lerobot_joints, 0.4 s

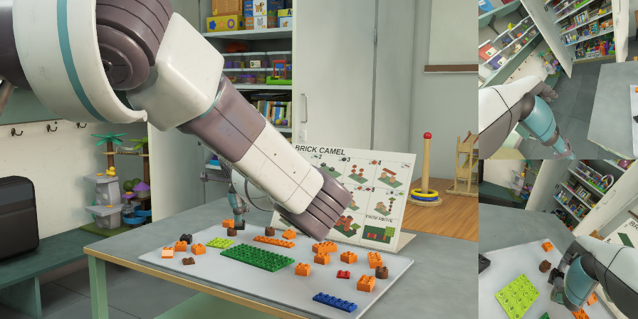R joints 60 31 -51 81 25 -57 36, 856 -167 58, 10 -2 -99, 99 10 10, 7, tips 24 39 133, 26 76 135, 8 56 79. L joints 94 51 -59 118 54 -106 73, 683 237 465, 0 0 -100, -93 -37 0, 119, tips 22 14 152, 30 -130 154, 6 -130 154. Torso joints 520. Camera -559 -514 522, 96 23 -18, 24 -97 -1
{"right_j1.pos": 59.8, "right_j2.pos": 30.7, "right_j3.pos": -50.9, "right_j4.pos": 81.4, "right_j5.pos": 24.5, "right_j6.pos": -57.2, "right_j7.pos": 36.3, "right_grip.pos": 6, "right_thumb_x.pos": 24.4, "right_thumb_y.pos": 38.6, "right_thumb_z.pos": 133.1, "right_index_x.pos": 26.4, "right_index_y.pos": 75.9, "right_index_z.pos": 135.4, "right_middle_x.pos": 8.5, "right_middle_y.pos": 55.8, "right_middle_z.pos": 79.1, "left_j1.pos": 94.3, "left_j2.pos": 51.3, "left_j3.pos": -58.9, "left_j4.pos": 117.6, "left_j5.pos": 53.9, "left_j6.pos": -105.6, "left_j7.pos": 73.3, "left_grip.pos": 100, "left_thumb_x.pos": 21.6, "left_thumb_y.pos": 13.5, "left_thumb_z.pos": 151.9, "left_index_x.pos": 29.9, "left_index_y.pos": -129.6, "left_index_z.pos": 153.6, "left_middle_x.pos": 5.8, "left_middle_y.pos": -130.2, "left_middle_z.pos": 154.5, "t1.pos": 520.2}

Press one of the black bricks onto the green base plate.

{"right_j1.pos": 53.8, "right_j2.pos": 30.9, "right_j3.pos": -49.1, "right_j4.pos": 91.2, "right_j5.pos": 10.2, "right_j6.pos": -70.9, "right_j7.pos": 55.6, "right_grip.pos": 0, "right_thumb_x.pos": 25.2, "right_thumb_y.pos": 45.4, "right_thumb_z.pos": 130.1, "right_index_x.pos": 27.5, "right_index_y.pos": 68.9, "right_index_z.pos": 132.3, "right_middle_x.pos": 8.5, "right_middle_y.pos": 55.8, "right_middle_z.pos": 79.0, "left_j1.pos": 94.3, "left_j2.pos": 51.3, "left_j3.pos": -58.9, "left_j4.pos": 117.6, "left_j5.pos": 53.9, "left_j6.pos": -105.6, "left_j7.pos": 73.3, "left_grip.pos": 100, "left_thumb_x.pos": 21.6, "left_thumb_y.pos": 13.5, "left_thumb_z.pos": 151.9, "left_index_x.pos": 29.9, "left_index_y.pos": -129.6, "left_index_z.pos": 153.6, "left_middle_x.pos": 5.8, "left_middle_y.pos": -130.2, "left_middle_z.pos": 154.5, "t1.pos": 520.3}
